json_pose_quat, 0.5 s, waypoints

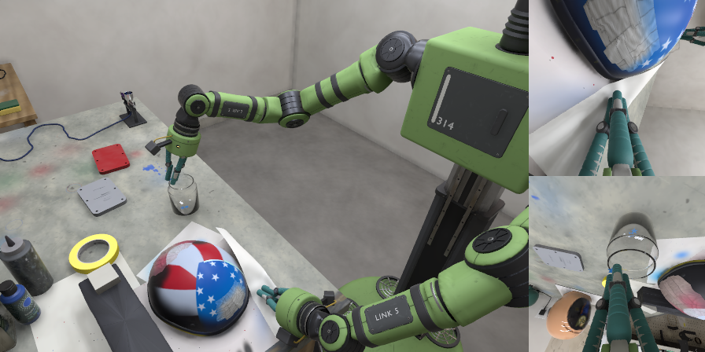R 556 -503 118, 36 -8 -93, -66 68 -32, 11. L 530 -122 18, 6 -88 -47, 16 -46 87, 3. Camera 801 228 708, -48 -62 -62, -80 60 1
{"right": {"position": [0.556, -0.503, 0.118], "rotation": [0.154, -0.385, 0.903, -0.112], "gripper": 0.011}, "left": {"position": [0.530, -0.122, 0.018], "rotation": [0.514, 0.853, 0.085, -0.016], "gripper": 0.003}}

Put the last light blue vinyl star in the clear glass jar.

{"right": {"position": [0.556, -0.503, 0.114]}, "left": {"position": [0.530, -0.123, 0.018], "gripper": 0.007}}
